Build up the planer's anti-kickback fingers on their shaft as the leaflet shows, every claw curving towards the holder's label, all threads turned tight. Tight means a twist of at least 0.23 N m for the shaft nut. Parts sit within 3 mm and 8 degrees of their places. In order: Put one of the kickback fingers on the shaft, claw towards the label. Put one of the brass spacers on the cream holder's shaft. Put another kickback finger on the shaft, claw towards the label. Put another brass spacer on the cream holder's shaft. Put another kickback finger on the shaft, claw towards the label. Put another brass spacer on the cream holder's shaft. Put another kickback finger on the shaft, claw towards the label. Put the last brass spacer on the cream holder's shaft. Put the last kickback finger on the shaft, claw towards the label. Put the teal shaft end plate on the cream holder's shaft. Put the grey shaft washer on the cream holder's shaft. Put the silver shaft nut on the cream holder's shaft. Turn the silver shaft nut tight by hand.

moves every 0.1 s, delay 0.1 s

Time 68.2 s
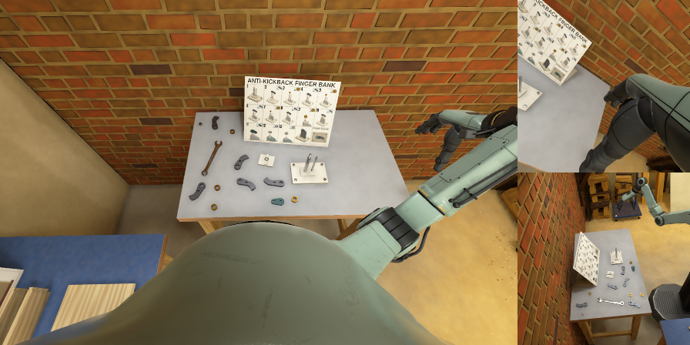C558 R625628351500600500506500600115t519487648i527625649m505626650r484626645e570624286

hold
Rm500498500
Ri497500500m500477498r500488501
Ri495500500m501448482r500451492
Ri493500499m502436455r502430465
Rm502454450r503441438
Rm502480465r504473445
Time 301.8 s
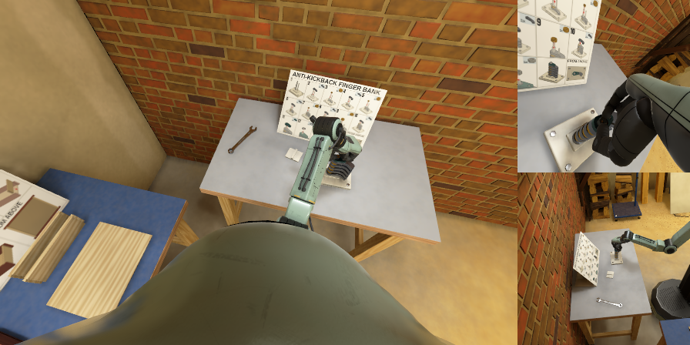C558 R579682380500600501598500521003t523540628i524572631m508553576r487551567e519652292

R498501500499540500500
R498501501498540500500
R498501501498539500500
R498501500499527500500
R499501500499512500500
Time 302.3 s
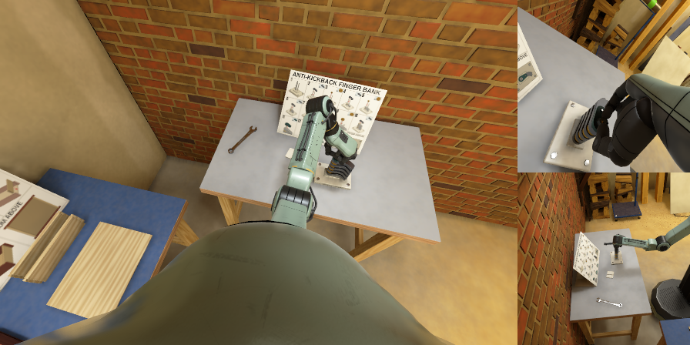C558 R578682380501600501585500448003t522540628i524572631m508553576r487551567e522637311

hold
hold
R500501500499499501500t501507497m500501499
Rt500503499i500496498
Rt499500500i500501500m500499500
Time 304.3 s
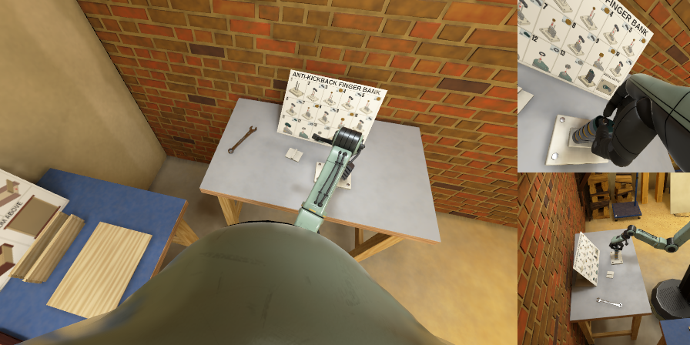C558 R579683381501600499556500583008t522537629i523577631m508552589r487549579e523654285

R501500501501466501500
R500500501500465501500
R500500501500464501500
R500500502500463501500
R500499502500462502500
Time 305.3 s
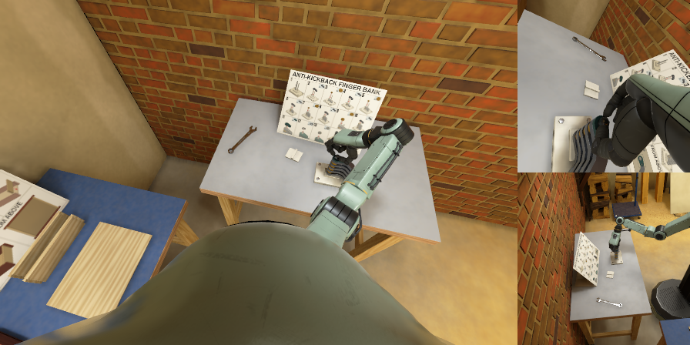C558 R579683382501600500424500565008t522537629i523577631m508552589r487549580e549632301

R498498500499471501500t500500499
R499498500499478500500
R499499500500489500500
hold
hold
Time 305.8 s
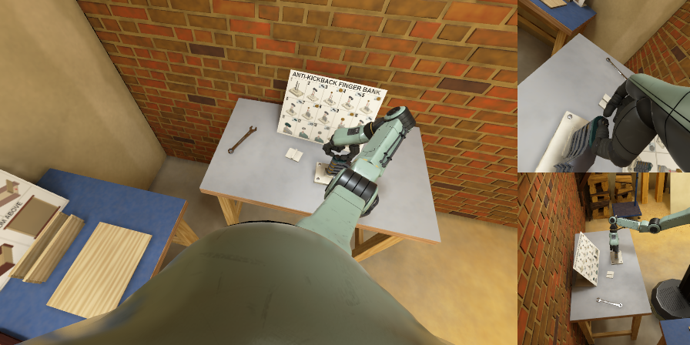C558 R578683382500600500407500537008t522537628i523576630m508552589r487549580e554620309

hold
R501500500499501500500t500502500i500497500
R501500500499502500500t500504500i501495500
R500500500500504500500
R500500500500508500500t500498500i501495500
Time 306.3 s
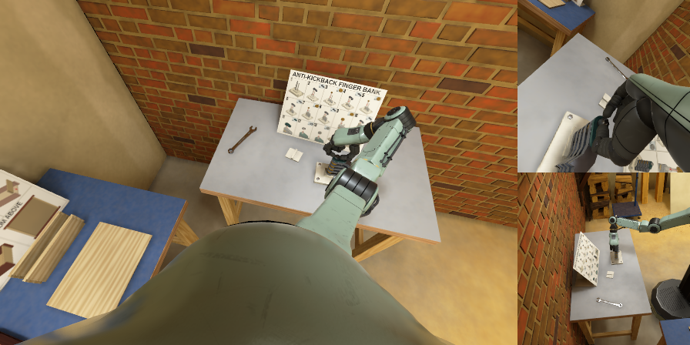C558 R579683382500600499409500541004t522539628i524572631m508552589r487549580e554621309

R500500500500517500500t500497500i500498500
R500500500500524499500t500502499i500497499m500500499r500500499
R501500499500529499500t501507497i501494496m500500496r500500496
R502500499501533500500t501510496i501492495
R501501498501535500500m500500496r500500496
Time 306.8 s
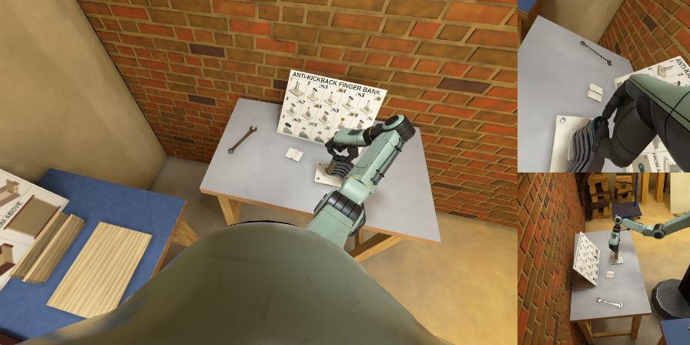C558 R579683382500600499437501577004t522539628i524571631m508552586r487549576e546637298

R501501498500537500500t501509497i502490495m500500496r500500497
R500501498500538500500i502489495m500500496r500500497
R500501498500538500500m500500496r500500497
R500501498500538500500m500500496r500501497
R499501498500537499500
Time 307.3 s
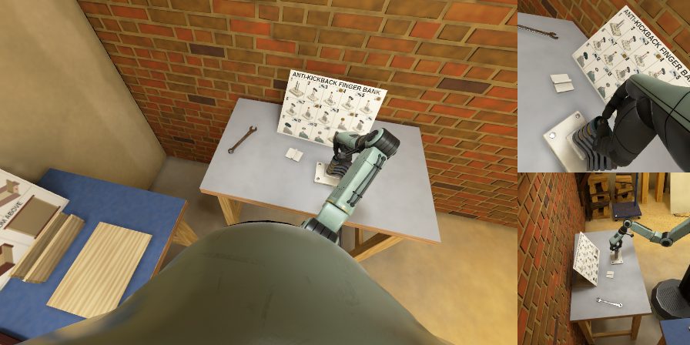C558 R580683381499600500496500600003t523540628i524571631m508552580r487549572e536648288

R499501498500535499500i502489494m500501497r500501497
R499501498500534499500
R499501498499534499500
R499501499499534500500m500501499r500501498
R498501499500534500500
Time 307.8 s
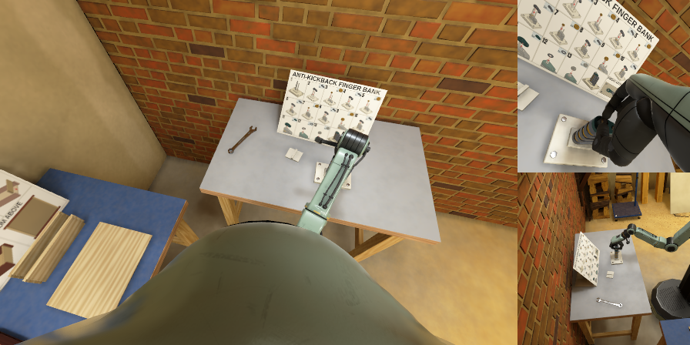C558 R580682381500600500559500581003t523540628i524571631m508553577r487550569e524654284

R498501499499534499500
R498501499499535499500
R498501499499537500500
R498501499499538500500
R498502500499538500500
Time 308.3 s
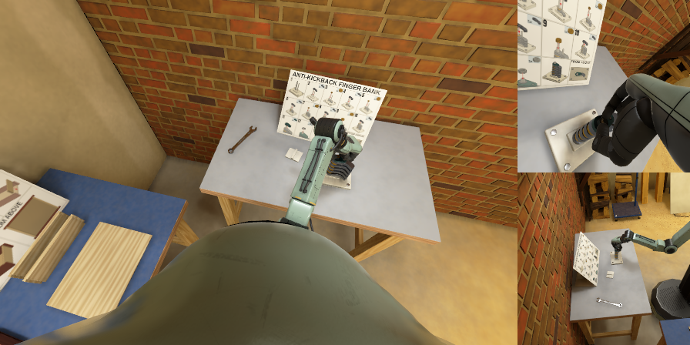C558 R579683380499600501598500519003t523540628i524571631m508554576r487551567e519650294

R498502500499539500500
R498501500498540500500
R498501501498539500500
R498501501498533500500
R499501500499518500500
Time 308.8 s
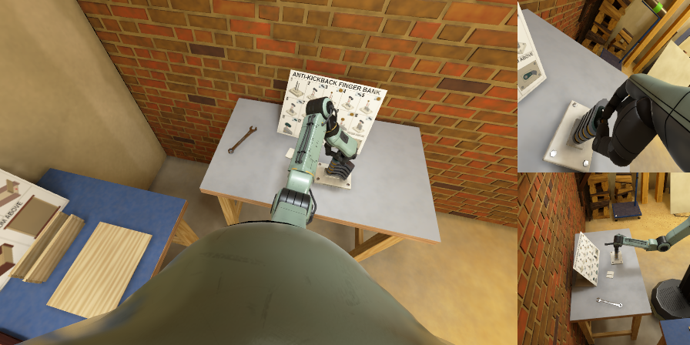C558 R578683380500600500586500450003t523540628i524571631m508554576r487551567e522637311

hold
hold
Rt499506498i502490495r500501500
Rt500503499i501496498
R499501500499499500500t500499500i500501500r500499500
R499501500499498500500r500499500
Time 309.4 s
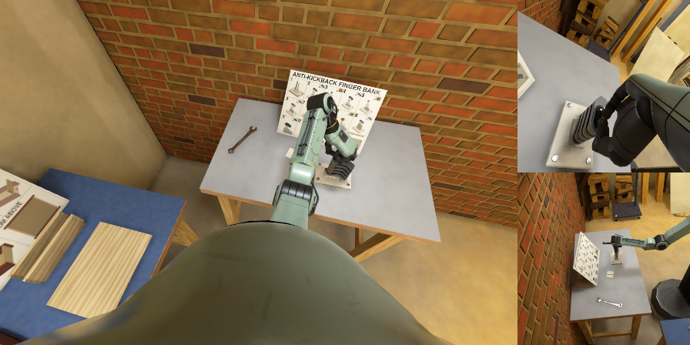C558 R578683380500600500584500446004t523540628i524571631m508554576r487552567e522636312

R500501500500495500500t500499500i500501500
R500501500500489500500t500498500i500501500
R501500500500477500500t500497500i500502500
R501500500500466500500t500497500i499503499
R501500499500462500500t500499500
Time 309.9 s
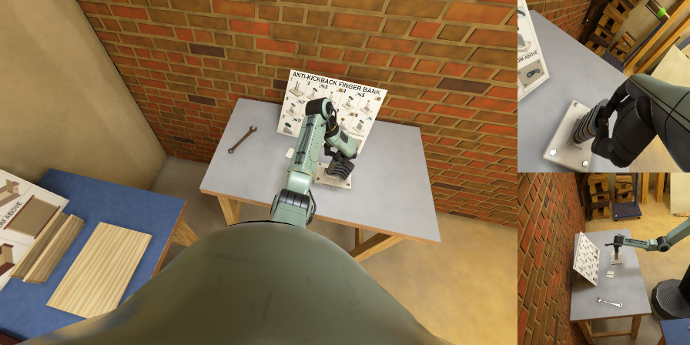C558 R579683380500600499597500477009t523536628i524574631m508554576r487551567e520644304

R501500499501461500500i500502500m500499503r500499502
R501500500501461500500t500501501i500501500m500499507r500499506
R501500501501462500500m500500507r500497508
R501500501501463500500m500500507r500498508
R501500501501464501500t499500500m500499506r500499506
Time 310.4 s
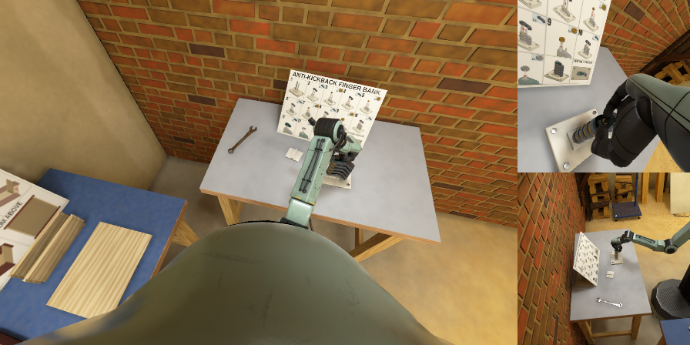C558 R579683380500600499591500542009t523537628i524576631m508553583r487548574e519652291

R501500501501465501500m500499505
R501500501501465500500r500501502
R501500501501466500500
R501500501500466501500m500500501
R501500501500466501500
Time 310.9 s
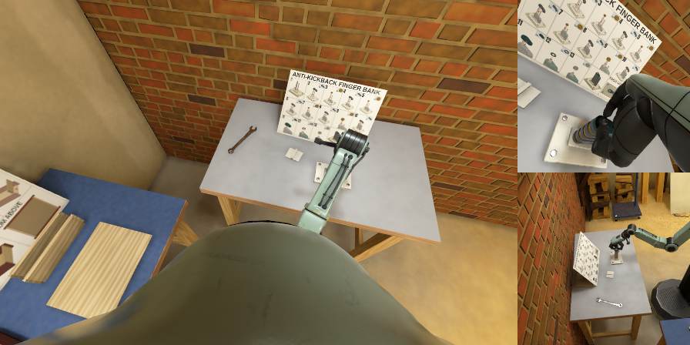C558 R579683381501600499546500589008t522537628i524577631m508552589r487549579e524654284

R501499501501465501500
R500500501500464502500
R500499502500463502500
R500499502500462501500
R500499501500462501500
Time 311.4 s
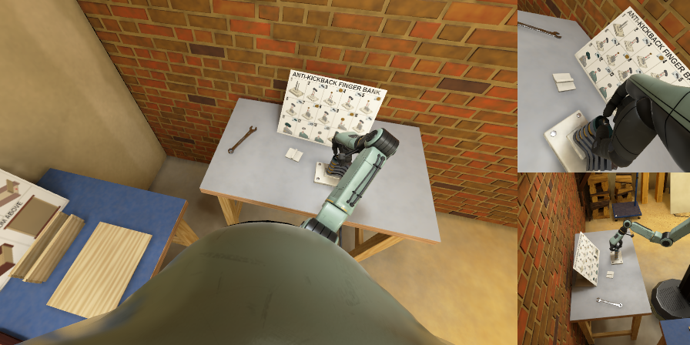C558 R579683381501600499479501598008t522537628i524577631m508552589r487549579e535648288

R499499501500462501500
R499499501500463501500
R499499501499465501500
R499499501499468501500
R499499500500477501500
